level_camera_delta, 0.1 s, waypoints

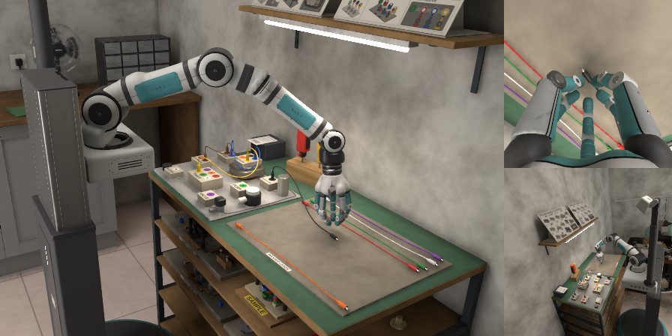R 273 748 1404, 8 98 -16, -44 18 88, 27, tips 0 -21 147, 21 -7 147, 13 17 147, -13 18 147, -21 -7 146. Base. Camera 817, 1 38 92, 100 -2 0

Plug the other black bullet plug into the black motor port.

R500525500500500500499t500500500i500500500m500500500r500500500l500500500 B500500500
